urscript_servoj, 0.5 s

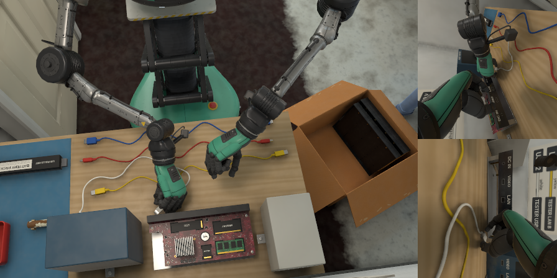R joints 64 23 -70 83 9 -62 14, 663 -83 13, 45 -50 -74, 78 63 4, 14, tips 13 27 124, 15 67 125, 6 44 74, -10 41 66, -21 39 60. L joints 98 46 -97 93 99 -31 -61, 621 84 116, 59 -4 -80, 0 100 -5, 17, tips 15 -25 124, 15 -69 125, 7 -43 74, -10 -40 66, -21 -39 59. Torso joints 227. Base. Camera 883 12 1004, -37 5 -93, 13 99 0
servoj([1.1179, 0.4040, -1.2207, 1.4445, 0.1497, -1.0884, 0.2404]) # right
rq_move(218) # right
set_thumb([0.013, 0.027, 0.124]) # right
set_index([0.015, 0.067, 0.125]) # right
set_middle([0.006, 0.044, 0.074]) # right
set_ring([-0.010, 0.041, 0.066]) # right
set_little([-0.021, 0.039, 0.060]) # right
servoj([1.7081, 0.8115, -1.6910, 1.6262, 1.7303, -0.5453, -1.0638]) # left
rq_move(211) # left
set_thumb([0.015, -0.025, 0.124]) # left
set_index([0.015, -0.069, 0.125]) # left
set_middle([0.007, -0.043, 0.074]) # left
set_ring([-0.010, -0.040, 0.066]) # left
set_little([-0.021, -0.039, 0.059]) # left
set_torso([0.227])
set_base([0.000, 0.000, 0.0000])

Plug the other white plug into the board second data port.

servoj([1.1182, 0.4056, -1.2198, 1.4418, 0.1524, -1.0839, 0.2384]) # right
rq_move(233) # right
set_thumb([0.016, 0.030, 0.124]) # right
set_index([0.015, 0.061, 0.126]) # right
set_ring([-0.010, 0.040, 0.066]) # right
set_little([-0.021, 0.039, 0.059]) # right
servoj([1.7075, 0.8106, -1.6903, 1.6243, 1.7319, -0.5459, -1.0655]) # left
rq_move(212) # left
set_middle([0.007, -0.044, 0.074]) # left
set_ring([-0.010, -0.041, 0.065]) # left
set_little([-0.021, -0.039, 0.060]) # left
set_base([0.000, 0.000, -0.0001])
